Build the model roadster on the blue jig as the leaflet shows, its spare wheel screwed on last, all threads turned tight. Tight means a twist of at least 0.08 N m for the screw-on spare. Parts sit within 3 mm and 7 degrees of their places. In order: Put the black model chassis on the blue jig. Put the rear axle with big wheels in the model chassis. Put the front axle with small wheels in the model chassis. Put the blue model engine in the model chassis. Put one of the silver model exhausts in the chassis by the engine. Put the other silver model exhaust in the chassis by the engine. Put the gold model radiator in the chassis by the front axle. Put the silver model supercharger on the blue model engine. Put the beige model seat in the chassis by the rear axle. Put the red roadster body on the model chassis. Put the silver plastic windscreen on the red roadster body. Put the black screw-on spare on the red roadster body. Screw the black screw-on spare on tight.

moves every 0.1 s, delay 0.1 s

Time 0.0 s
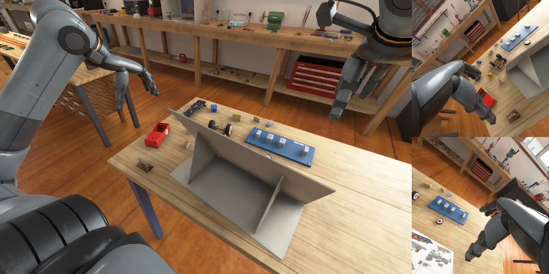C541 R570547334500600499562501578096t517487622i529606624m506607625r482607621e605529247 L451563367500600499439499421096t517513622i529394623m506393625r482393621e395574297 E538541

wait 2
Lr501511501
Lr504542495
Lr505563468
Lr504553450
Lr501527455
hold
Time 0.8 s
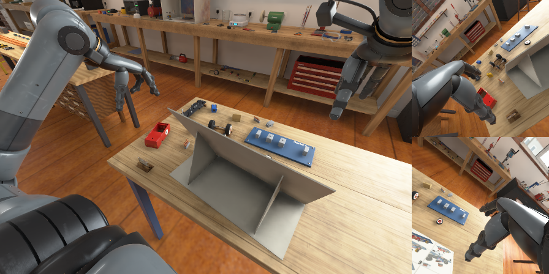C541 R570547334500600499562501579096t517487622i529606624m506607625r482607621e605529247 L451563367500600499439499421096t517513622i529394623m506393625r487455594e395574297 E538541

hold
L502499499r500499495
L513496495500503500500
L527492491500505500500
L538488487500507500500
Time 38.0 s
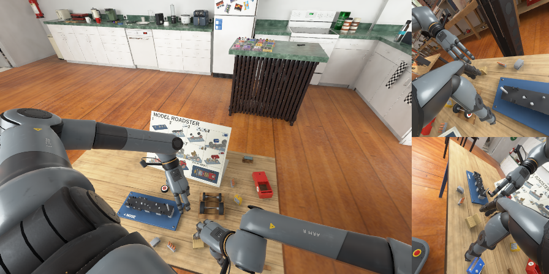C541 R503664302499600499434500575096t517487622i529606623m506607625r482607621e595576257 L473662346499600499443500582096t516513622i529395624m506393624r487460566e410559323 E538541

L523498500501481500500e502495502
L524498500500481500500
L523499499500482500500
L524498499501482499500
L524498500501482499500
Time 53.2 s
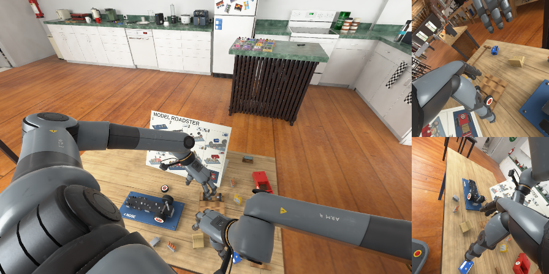C541 R503646302499600499434500575096t517487622i529606623m506607625r482607621e599564258 L494661356499600499412500547096t517510623i529397624m506396625r487460567e415564327 E538541

L518501505501483500500
L518501505501483500500
L518501505500483500500
L517504505500483499500
L514512503500487499500e506506503
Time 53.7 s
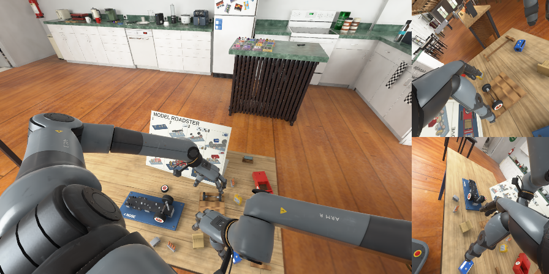C541 R503646302499600499434500575096t517487622i529606623m506607625r482607621e599564258 L504662359499600499401499516096t517510623i529397624m506396625r487460567e417565328 E538541

L509519502500492500500
L504514501501496500500
hold
L499500500
hold
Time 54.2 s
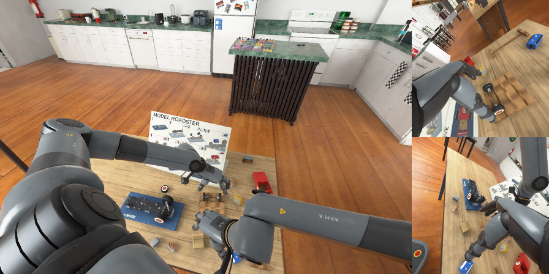C541 R503646302499600499434500575096t517487622i529606623m506607625r482607621e599565257 L507668359499600499400499505096t517510623i529397624m506396625r487460567e419569329 E538541

hold
hold
L499509500
L498518499501500500500
L499521498
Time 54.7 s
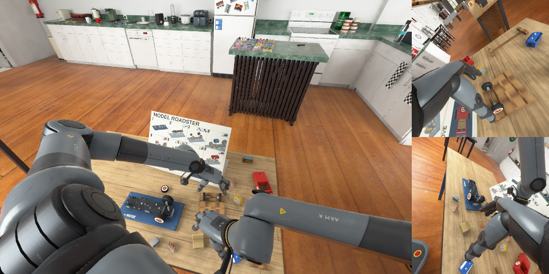C541 R503646302499600499434500575096t517487622i529606623m506607625r482607621e599565258 L507671360499600499400499505096t517510623i529397625m506396625r487460567e420570329 E538541

L499519499501500500500
L500515500
L500512500
L500507500
hold
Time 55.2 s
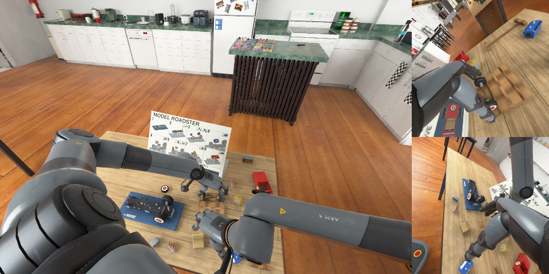C541 R503646302499600499434500575096t517487622i529606623m506607625r482607621e599565258 L507680359499600500400499505096t517510623i529397625m506396625r487460567e422577328 E538541

hold
Lt500498501i500502500m500503500
Lt500496501i500504500m500505500
Lt500495501i500504500m500505500
Li500501499m500505500
Lt500497500i500498498m500505500
